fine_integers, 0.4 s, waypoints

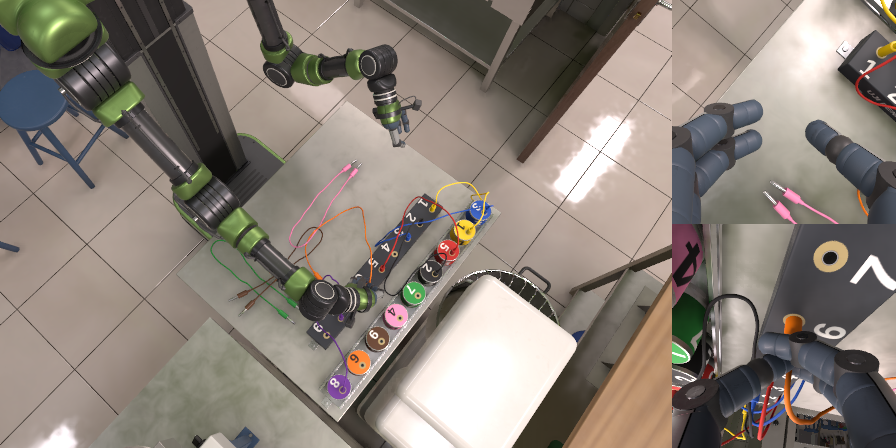R 749 -86 81, -5 53 -85, -92 -36 -17, 0, tips 0 0 140, 12 -7 140, -12 10 148. L 556 281 183, 37 18 -91, 57 -82 7, 29, tips 0 24 145, 12 -23 147, -12 -22 146. Base. Camera 855 -362 1369, -21 26 -94, 76 65 1
74921,-8636,8111,-22395,14440,4707,0,0,-6,14012,1151,-728,13987,-1151,954,14758,55555,28136,18338,-28654,-9323,-6454,2928,0,2374,14519,1151,-2289,14665,-1152,-2239,14636,0,0,0

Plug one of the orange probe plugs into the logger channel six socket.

74745,-8719,8069,-22396,14411,4725,0,0,-1604,14309,1152,1589,14497,-1151,1560,14509,55425,28135,18379,-28655,-9325,-6461,2964,0,2429,14518,1151,-2322,14674,-1152,-2262,14654,1,-2,-2
